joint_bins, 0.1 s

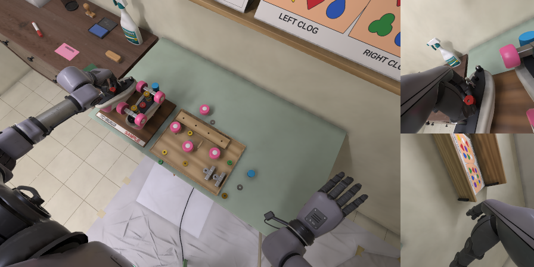R joints -26 0 136 123 21 -151, 444 -255 299, 75 -49 -44, 58 16 80, 96, tips 15 -12 123, 26 105 124, 5 106 125, -16 106 122, -40 102 103. L joints -17 57 91 33 -42 39, 412 619 138, 0 0 -100, -91 -42 0, 18, tips 16 -28 124, 22 -61 125, 5 -61 125, -11 -40 59, -27 -37 55. Torso joints 602. Base. Head 33 69. Camera 207 30 869, 30 20 -93, 54 -84 0

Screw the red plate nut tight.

128 128 128 128 128 128 255 128 128 128 128 128 128 128 128 128 128 128 128 128 128 128 128 128 128 128 128 128 9 127 133 130 129 126 129 128 126 130 128 128 128 128 127 127 128 128 128 128 128 128
